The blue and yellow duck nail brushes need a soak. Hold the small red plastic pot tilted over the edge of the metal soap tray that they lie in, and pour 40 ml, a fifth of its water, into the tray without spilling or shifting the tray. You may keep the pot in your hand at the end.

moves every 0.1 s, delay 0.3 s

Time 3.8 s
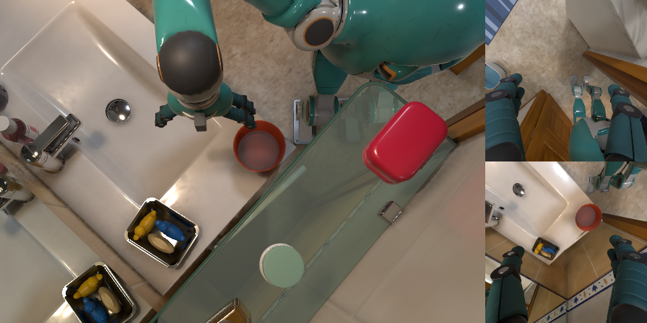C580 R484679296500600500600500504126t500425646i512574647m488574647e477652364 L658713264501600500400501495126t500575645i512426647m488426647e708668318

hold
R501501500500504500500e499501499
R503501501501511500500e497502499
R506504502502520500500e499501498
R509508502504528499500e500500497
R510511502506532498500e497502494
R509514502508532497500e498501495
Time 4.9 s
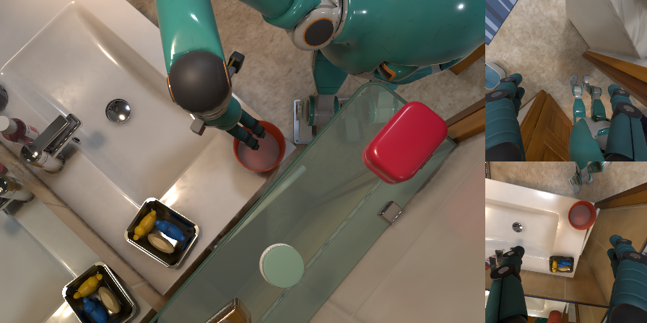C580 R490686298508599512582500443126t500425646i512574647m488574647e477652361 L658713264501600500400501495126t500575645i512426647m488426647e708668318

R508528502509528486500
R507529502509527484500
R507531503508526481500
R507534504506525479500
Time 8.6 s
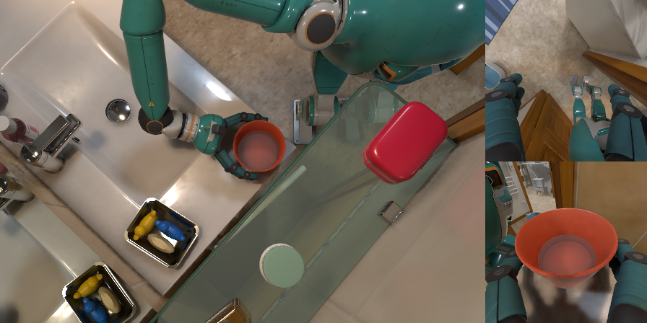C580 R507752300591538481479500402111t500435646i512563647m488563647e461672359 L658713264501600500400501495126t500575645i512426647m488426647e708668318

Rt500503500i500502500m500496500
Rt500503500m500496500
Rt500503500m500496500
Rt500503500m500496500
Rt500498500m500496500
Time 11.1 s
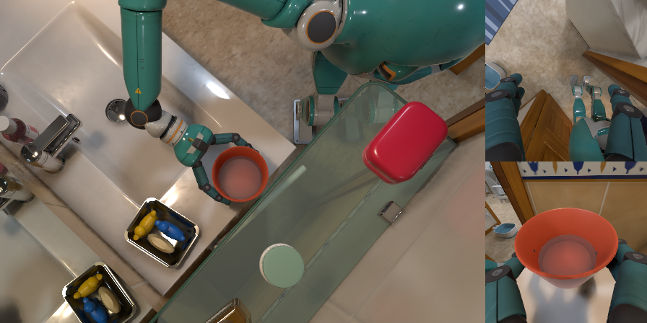C580 R495737280576538447443500418098t500442646i512560647m488556647e465667368 L658713264501600500400501495126t500575645i512426647m488426647e708668318

R488498488499518500500
R488498489500518500500
R488499490500518500500
R488500492501518500500e499509516
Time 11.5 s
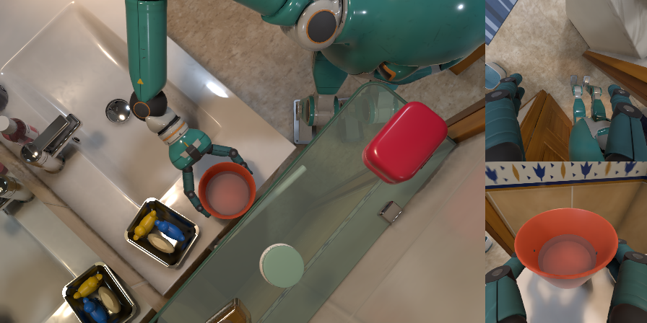C580 R489735272559537428423500436098t500443646i512560647m488556647e467666372 L658713264501600500400501495126t500575645i512426647m488426647e708668318

R488500493503517501500e499510516
R489501494504517502500e499510514
R489502496506517502500e498511513
R490501498507516501500e497515513
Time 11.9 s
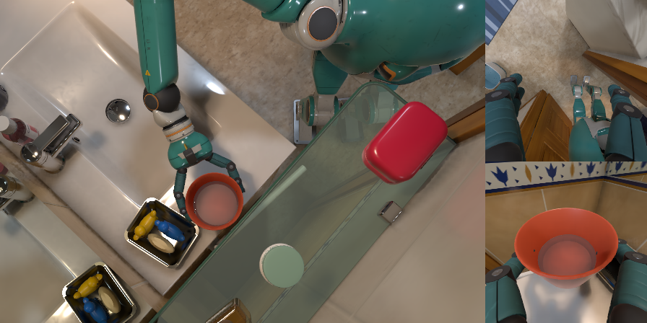C580 R484735268537539416408500460098t500442646i512560647m488556647e467669379 L658712264501600500400501495126t500575645i512426647m488426647e708668318

R491501498508515501500e495517510
R492502499509515501500e495516504
R493503500510515501500e495511499
R493502500510515501500
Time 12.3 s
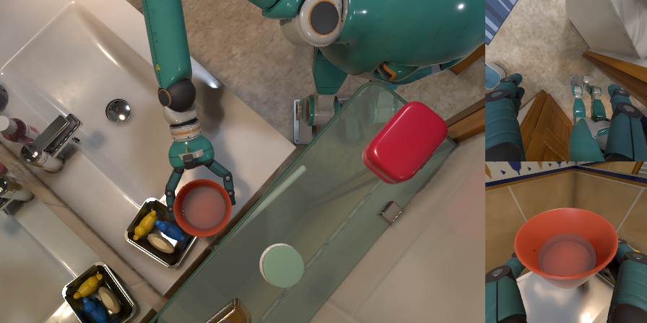C580 R478736266514548413401500484098t500443646i512560647m488556647e465675384 L658713264501600500400501495126t500575645i512426647m488426647e708668318

R494501501510514500500
R494502502510514499500
R495503502510514498500
R496503503510514497500
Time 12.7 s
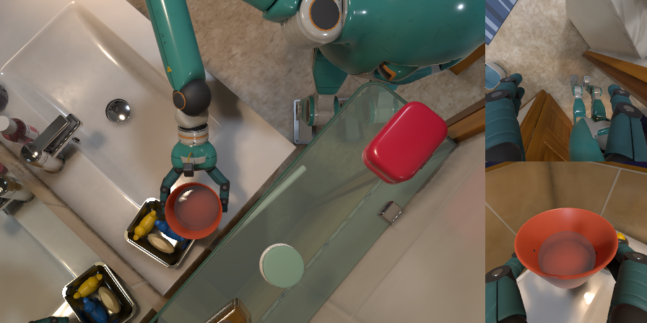C580 R475737266495560421400500506098t500443646i512560647m488555647e463678382 L658713264501600500400501495126t500575645i512426647m488426647e708668318

R497502503510514497500
R497502503510513497500
R498501503509513497500
R499501503507512497500
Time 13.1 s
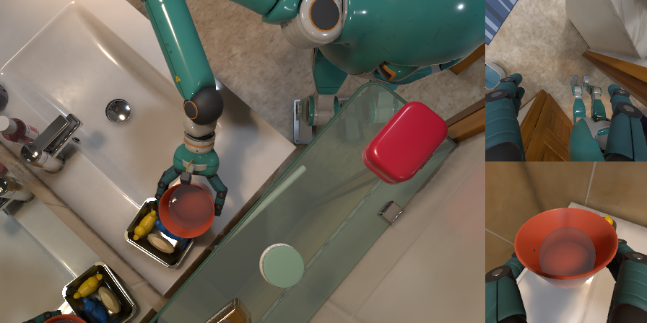C580 R472739267481572434404501527098t500443646i512560647m488556647e461677375 L658713264501600500400501495126t500575645i512426647m488426647e708668318

R499501501504509498500
R499500500502506499500
R500499500500503500500
hold
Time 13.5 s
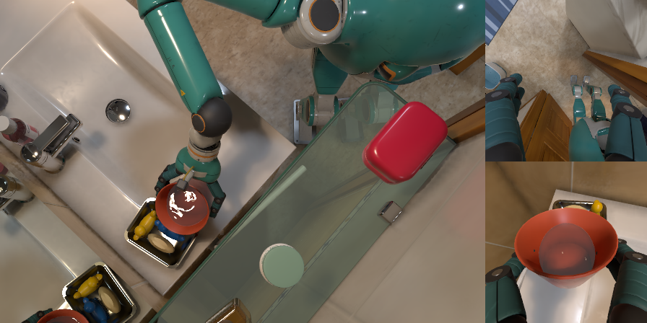C580 R471740269474581447411500545098t500443646i512560647m488555647e460677368 L658713264501600500400501495126t500575645i512426647m488426647e708668318

hold
hold
hold
hold
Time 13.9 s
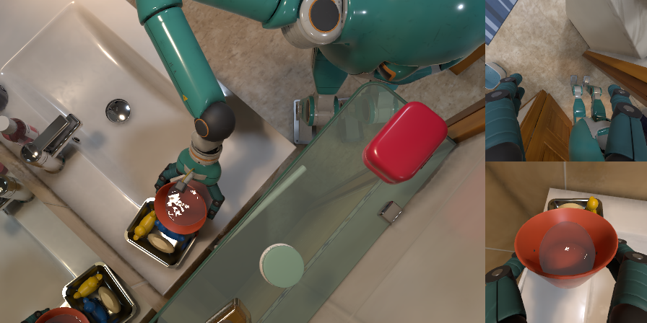C580 R471740269472581449412500548098t500442646i512560647m488555647e460677367 L658713264501600500400501495126t500575645i512426647m488426647e708668318

hold
hold
hold
hold
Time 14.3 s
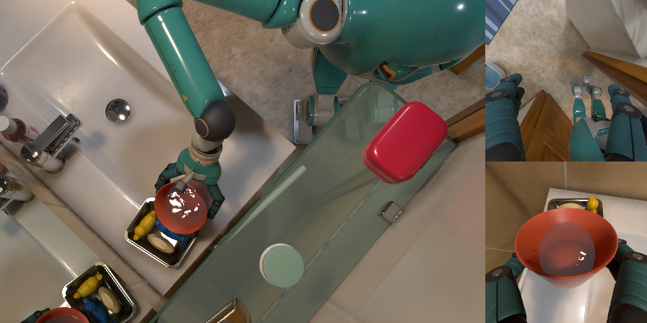C580 R471740269472581449412500548098t500443646i512560647m488555647e460677367 L658713264501600500400501495126t500575645i512426647m488426647e708668318

hold
hold
hold
hold
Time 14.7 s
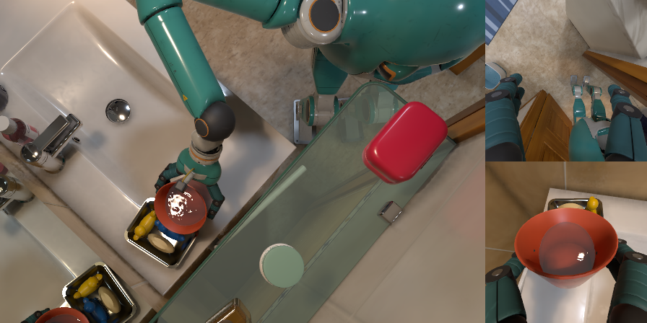C580 R471740269472581449412500548098t500443646i512560647m488555647e460677367 L658713264501600500400501495126t500575645i512426647m488426647e708668318

hold
hold
R499500496508500496500
R498500492516500491500
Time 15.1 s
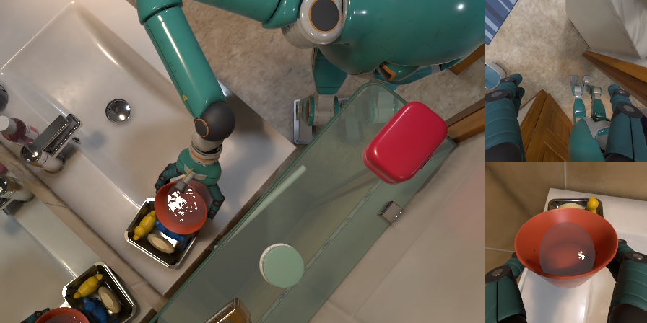C580 R471740269472581449412500548098t500442646i512560647m488555647e460677367 L658713264501600500400501495126t500575645i512426647m488426647e708668318

R498498491519500489500
R498496493517500490500
R499496496511500494500
hold
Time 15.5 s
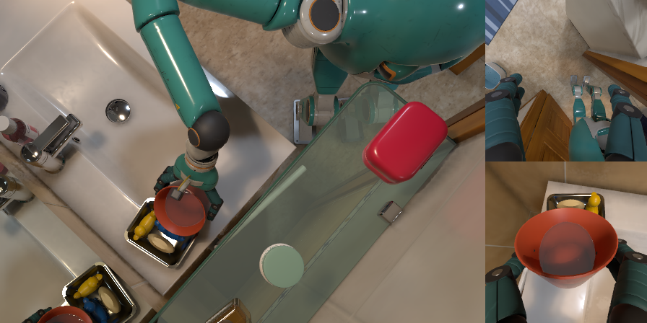C580 R470741267479590462413500548098t500443646i512560647m488555647e458679358 L658713264501600500400501495126t500575645i512426647m488426647e708668318

R500499500501500500500
R499499500501500500500
R499499499502500499500
R500499499502500499500
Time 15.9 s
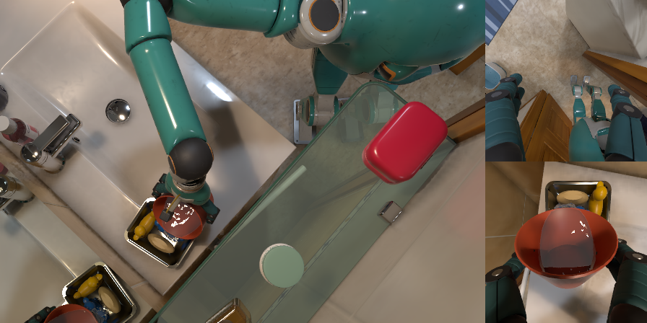C580 R470740266486596475412500548098t500442646i512560647m488555647e457680353 L658713264501600500400501495126t500575645i512426647m488426647e708668318

R501498500502500499500
R500498500502500499500
R499498499502500499500
R499498499500500500500
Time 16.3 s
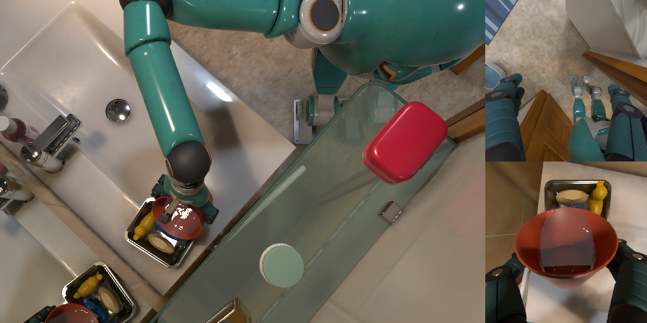C580 R470739266487597478412500548098t500442646i512560647m488555647e457681351 L658713264501600500400501495126t500575645i512426647m488426647e708668318

R497495495490500506500
R494492491480501512500e500497523
R494490491477500512500
R496491492479500511500
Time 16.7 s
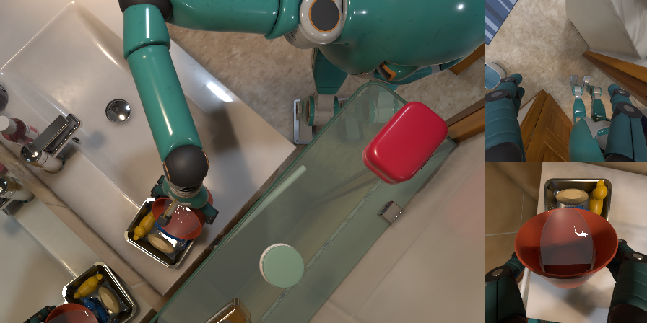C580 R469739265487597477412500548098t500442646i512560647m488555647e457680352 L658713264501600500400501495126t500575645i512426647m488426647e708668318

R497493495481500511500
R499494497482499510500
R501496500486494507500
R503499501491490505500
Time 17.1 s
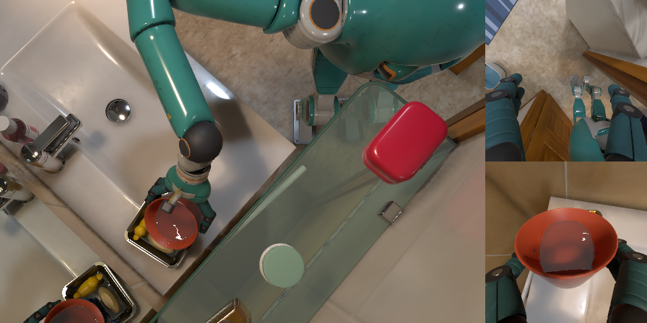C580 R467735260471580448413500549098t500442646i512560647m488555647e458679362 L658713264501600500400501495126t500575645i512426647m488426647e708668318

R505501502491487504500
R508502502488485504500
R510502503487484504500e502511525
R512502504487484504500e499523526
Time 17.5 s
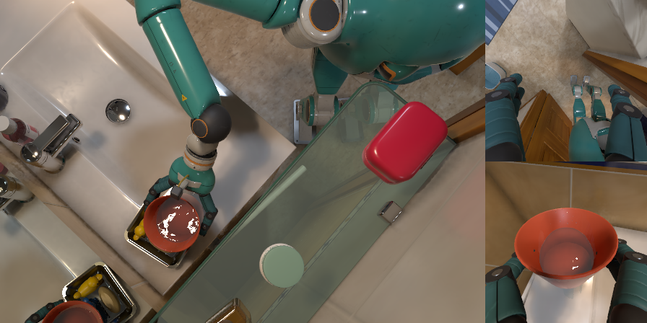C580 R467733259470566431408500539098t500442646i512560647m488555647e460677370 L658713264501600500400501495126t500575645i512426647m488426647e708668318

R513502504488484503500e499528526
R514503504489483501500e501528523
R515502505491482500500e503518519
R515502507493481500500e504506514
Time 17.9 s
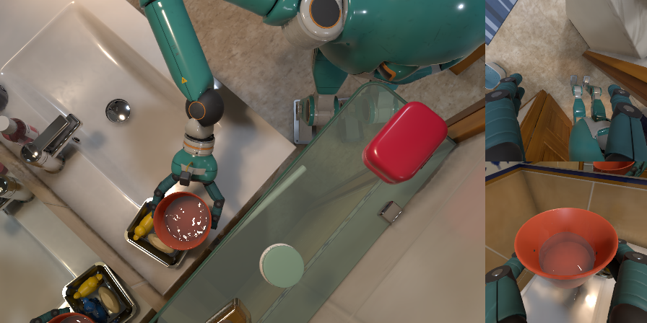C580 R473734261486549414401500516098t500442646i512560647m488555647e460685381 L658713264501600500400501495126t500575645i512426647m488426647e708668318

R516501507496480500500e505489505
R517501508499479500500e506473495
R517500509500479500500e506466488
R516498510500480500500
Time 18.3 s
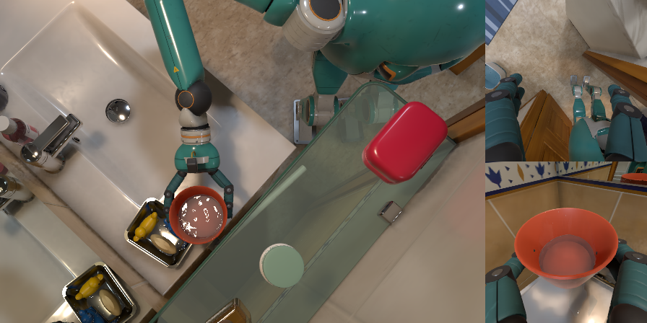C580 R480735263511538408401500488098t500442646i512560647m488555647e462688387 L658712264501600500400500495126t500575645i512426647m488426647e708668318

R516499511500479500500
R516500513500479500500
R515500515500479500500
R515500517500479500500
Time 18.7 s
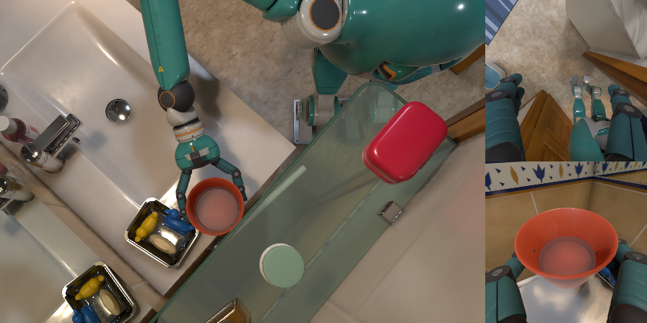C580 R488735267539538416409500458098t500442646i512560647m488555647e464675381 L658712264501600500400501495126t500575645i512426647m488426647e708668318

R514501519500479500500
R514502521500479500500e497501492
R514504523500480500500
R513506524500480500500
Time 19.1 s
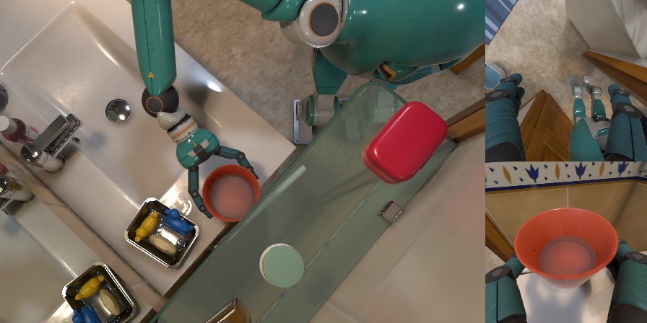C580 R495735275563538432427500432098t500443646i512560647m488555647e465671376 L658713264501600500400501495126t500575645i512426647m488426647e708668318

R513510526500479500500
R513514528501479500500
R512519527501482500500
R511524525500484500500
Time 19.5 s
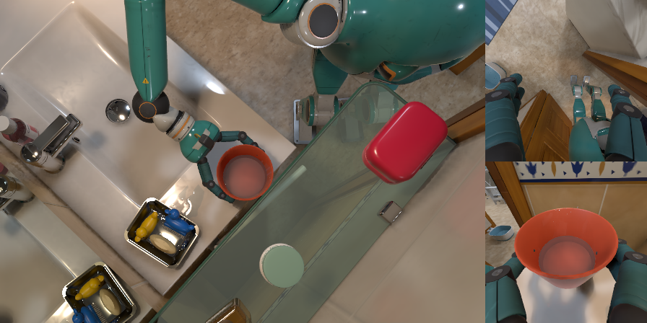C580 R501737286581538455452499412098t500442646i512560647m488555647e463672372 L658713264501600500400501495126t500575645i512426647m488426647e708668318

R508524518500489500500
R504521509500494500500
R502515504
R501508501e497506498
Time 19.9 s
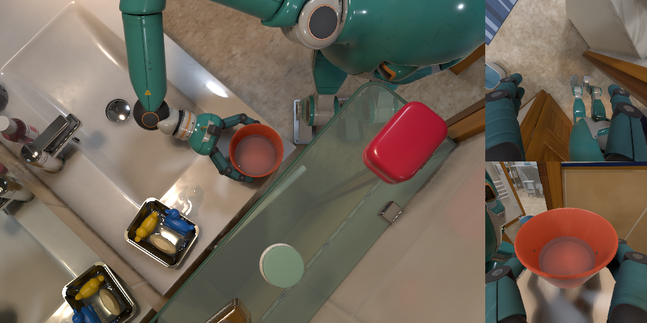C580 R506746298590538478476500403098t500442646i512560647m488555647e461674366 L658713264501600500400501495126t500575645i512426647m488426647e708668318

hold
R500500500
hold
hold
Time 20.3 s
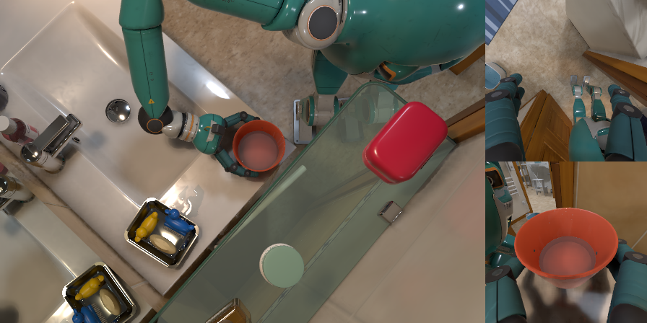C580 R507752300591537481479500402098t500442646i512560647m488555647e459677364 L658712264501600500400501495126t500575645i512426647m488426647e708668318

R499492500500501500500
R497484499500503500500
R491478498500509500500
R484478496500516499500
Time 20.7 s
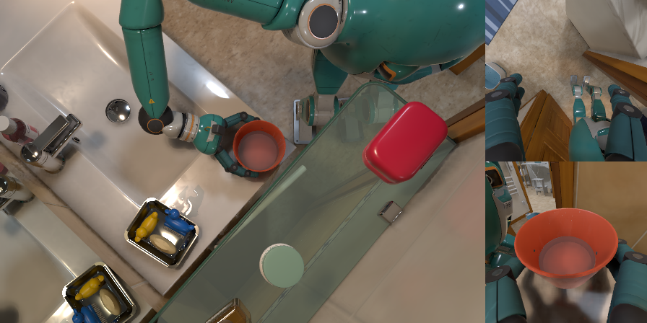C580 R507752300591538480479500402098t500442646i512560647m488555647e460676364 L658713264501600500400501495126t500575645i512426647m488426647e708668318

R481483494500518499500
R481490493500518500500
R481494492500518500500e509496520
R480497492500519500500t500521500i500483502
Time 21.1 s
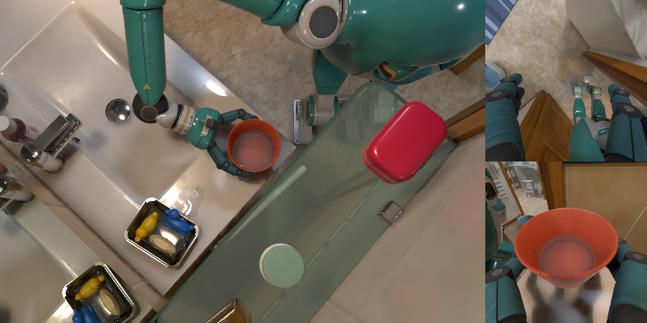C580 R502743298586537465462500407098t500443646i512560647m488555647e464671374 L658713264501600500400501495126t500575645i512426647m488426647e708668318

R480499492500519500500e508494511
R479500491500518500500e507493506
R478502488500518500500
R478502486499518500500
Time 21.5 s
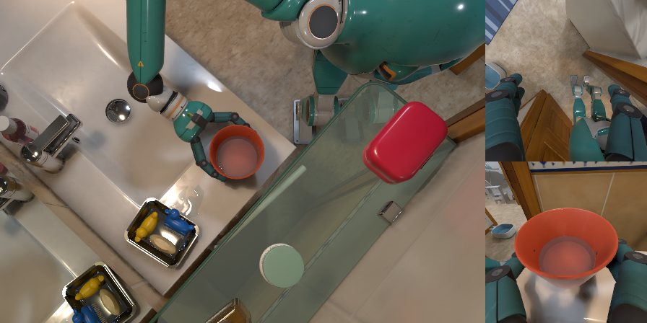C580 R493741294573538443438500421098t500442646i512560647m488555647e468669381 L658713264501600500400501495126t500575645i512426647m488426647e708668318

R476503483499519500500
R474504480500518500500
R477504478500513500500
R482503479500508500500
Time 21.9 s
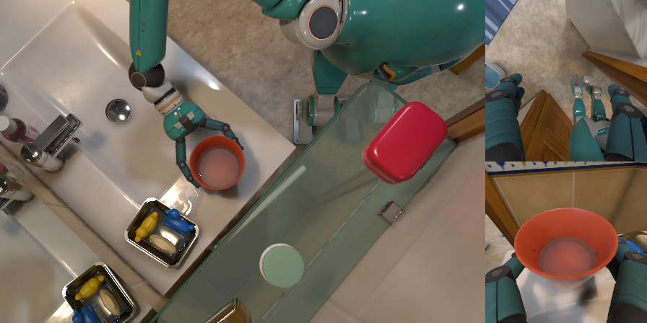C580 R483742287554537425419500441098t500442646i512560647m488555647e469669384 L658713264501600500400501495126t500575645i512426647m488426647e708668318

R487501483
R491499486
R493497489
R494496490
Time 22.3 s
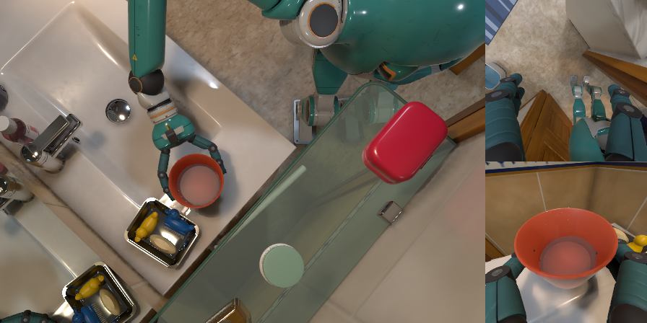C580 R473744278541538417410500456098t500442646i512560647m488555647e465672380 L658713264501600500400501495126t500575645i512426647m488426647e708668318

R494495491
R495495491
R495495492
R496496493e498503498
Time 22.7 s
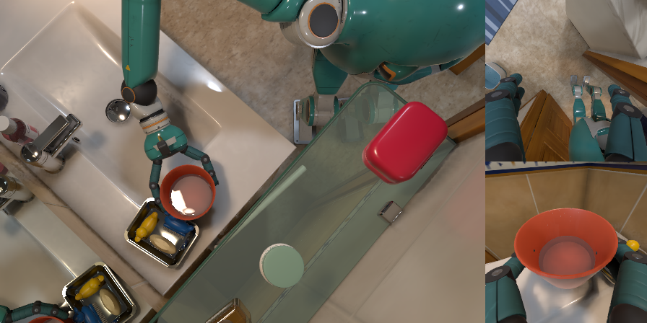C580 R470743273541538417410500456098t500442646i512560647m488555647e464673376 L658713264501600500400501495126t500575645i512426647m488426647e708668318

hold
R499499499
hold
hold
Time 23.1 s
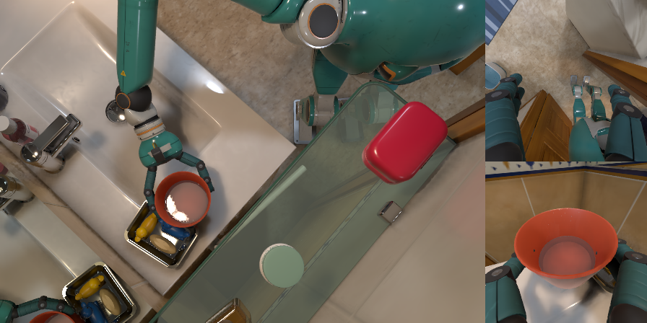C580 R468741269541538417410500456098t500442646i512560647m488555647e463673375 L658713264501600500400501495126t500575645i512426647m488426647e708668318

R502500501500504500500
R505500502501508501500
R507499504503512502500
R508500504506515502500
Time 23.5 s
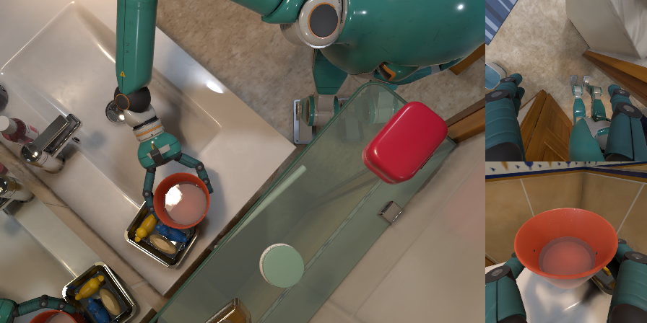C580 R468741269540538416410500457098t500442646i512560647m488555647e463673376 L658713264501600500400501495126t500575645i512426647m488426647e708668318

R508500503508515502500
R507499502510514502500
R505498501511513501500
R505498500512512501500
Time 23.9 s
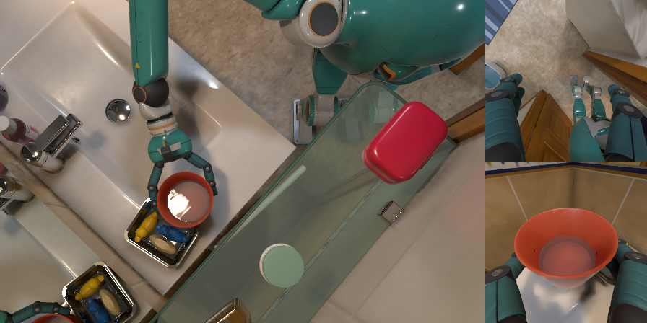C580 R471741271522544413403500475098t500442646i512560647m488555647e466673384 L658713264501600500400501495126t500575645i512426647m488426647e708668318

R504498499512512501500
R503498498512512500500
R502498497512512500500e507480480
R502498497513512499500e502489482
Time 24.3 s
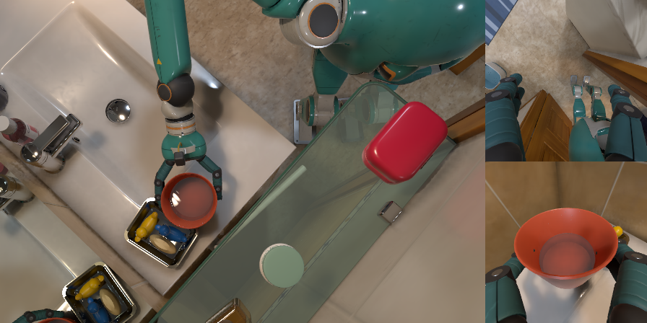C580 R473741271504559419400500495098t500442646i512560647m488555647e470665381 L658713264501600500400501495126t500575645i512426647m488426647e708668318

R501498496512512498500
R500498496512513498500e495502484
R499497495511513497500
R499496494510514497500
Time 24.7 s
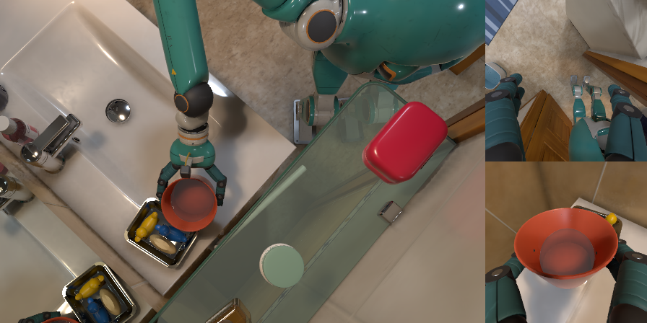C580 R473741270491574433401500514098t500442646i512560647m488555647e472659373 L658712264501600500400501495126t500575645i512426647m488426647e708668318

R498496493508515497500
R497497493506515497500
R497498494503511498500
R498499496501507500500
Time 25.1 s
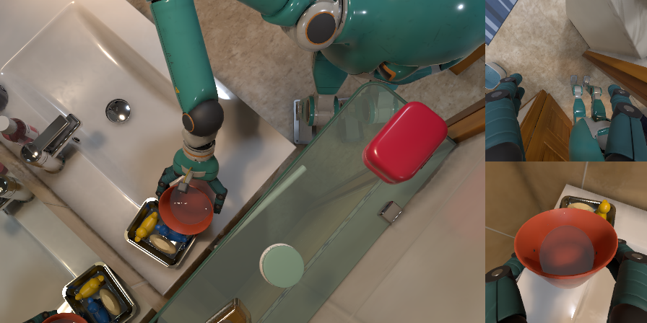C580 R472740268481584449406500534098t500442646i512560647m488555647e468662365 L658713264501600500400501495126t500575645i512426647m488426647e708668318

R499498498500504500500
hold
hold
hold
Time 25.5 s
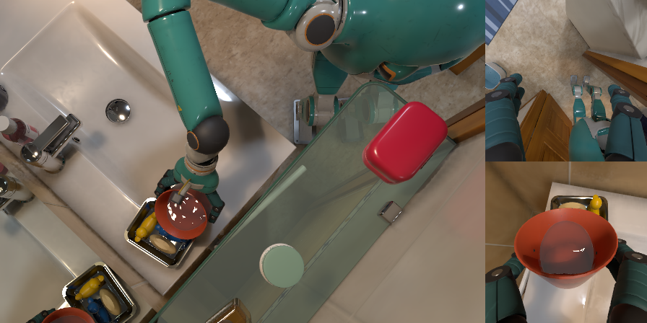C580 R471739266476587456412500548098t500442646i512560647m488555647e467664360 L658713264501600500400501495126t500575645i512426647m488426647e708668318

hold
hold
hold
hold
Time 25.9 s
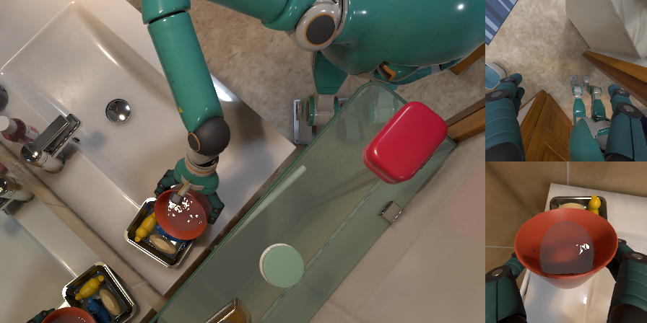C580 R471739266476587456413500548098t500442646i512560647m488555647e467663360 L658713264501600500400501495126t500575645i512426647m488426647e708668318

hold
hold
hold
R497498497508500496500
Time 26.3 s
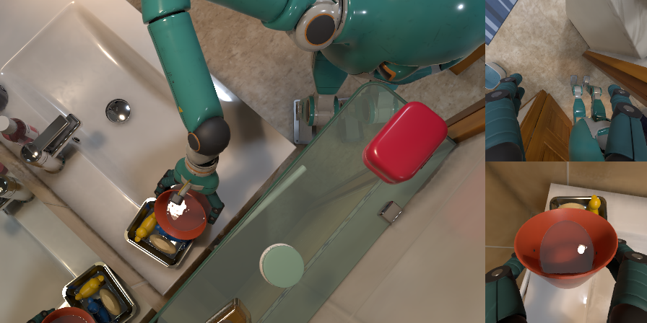C580 R471739266476587456413500548098t500442646i512560647m488555647e467663360 L658713264501600500400501495126t500575645i512426647m488426647e708668318

R495497495516500492500
R496495493519500490500
R497492494517500490500
R499494497511500493500
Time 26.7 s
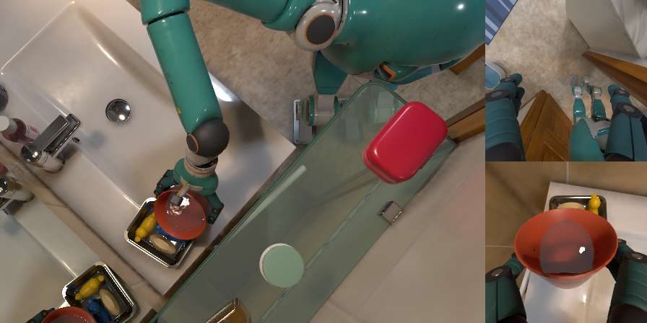C580 R470739266479591463413500549098t500442646i512560647m488555647e464667356 L658712264501600500400501495126t500575645i512426647m488426647e708668318

R500498500503500498500
R500499501498500502500
R500499499495500504500
R497496495488500507500
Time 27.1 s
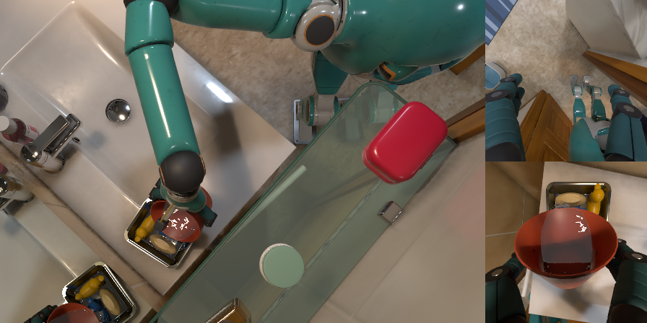C580 R469737264491598483412500548098t500442646i512560647m488555647e461674348 L658713264501600500400501495126t500575645i512426647m488426647e708668318

R495492492481500510500
R495490492479500511500
R496491493480500511500e509486518
R497493495481500511500
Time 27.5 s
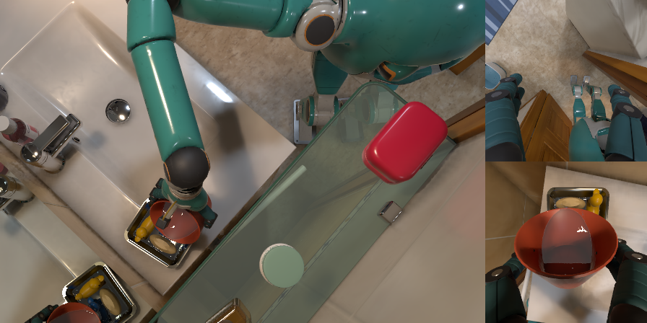C580 R468736262483594470413500548098t500442646i512560647m488555647e463668354 L658713264501600500400501495126t500575645i512426647m488426647e708668318

R499495498482499510500e506493516
R502498501488494506500e502500516
R504499501493488503500e499504517
R506500501493484503500e497507520
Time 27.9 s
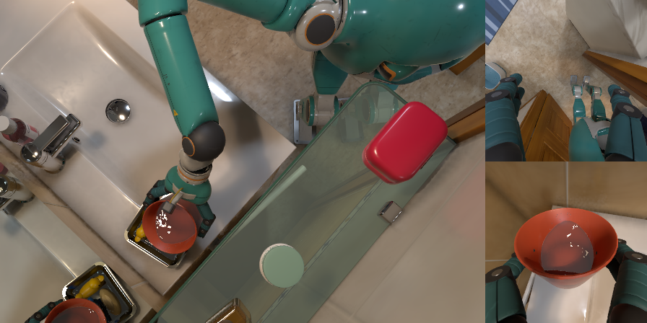C580 R466732259469577444413500548098t500442646i512560647m488555647e467663361 L658713264501600500400501495126t500575645i512426647m488426647e708668318

R509501502492481503500e496511522
R511502503491481503500e496514523
R512503503490481502500e496517522
R513503503490481501500e496516519
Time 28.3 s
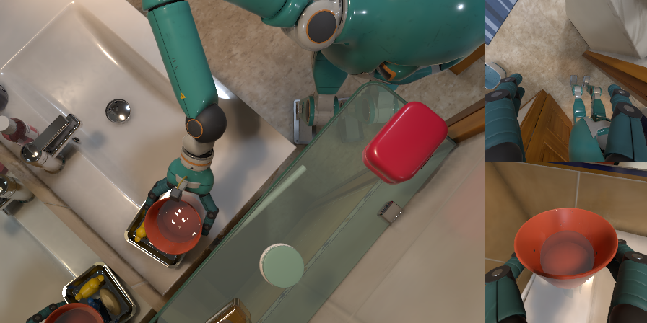C580 R469732259477567429405500531098t500442646i512560647m488555647e466666370 L658712264501600500400500495126t500575645i512426647m488426647e708668318

R514502504490481500500
R515502505491480500500
R515503505491480499500
R514502505492480499500
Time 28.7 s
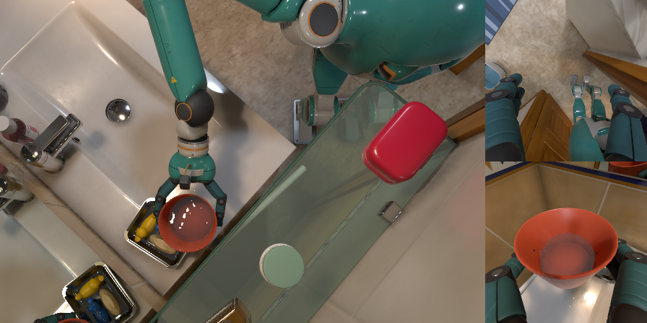C580 R475733260499554416400500502098t500442646i512560647m488555647e464673378 L658712264501600500400500495126t500575645i512426647m488426647e708668318

R514501505493480498500
R515502507495479498500
R516501508496479498500
R516500510497479499500
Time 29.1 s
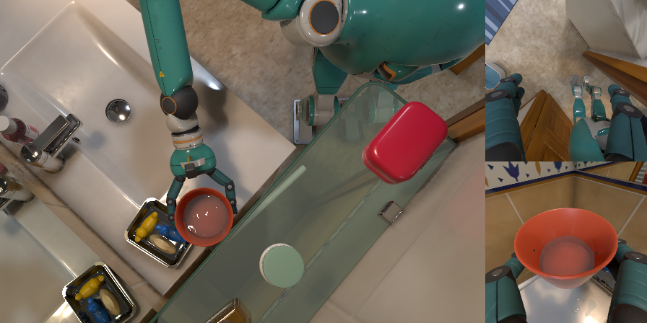C580 R482733262526543413404500471098t500442646i512560647m488555647e465672378 L658713264501600500400501495126t500575645i512426647m488426647e708668318

R515500511499478499500
R515500513500478499500e497500486
R515500515500478500500
R514500518500478500500
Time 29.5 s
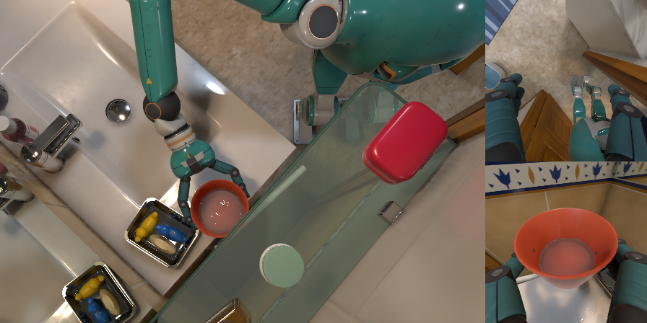C580 R489734266553538424418499443098t500442646i512560647m488555647e465669371 L658713264501600500400501495126t500575645i512426647m488426647e708668318

R514501520500478500500
R514503523500478500500
R514505526500478500500
R514510532500480500500
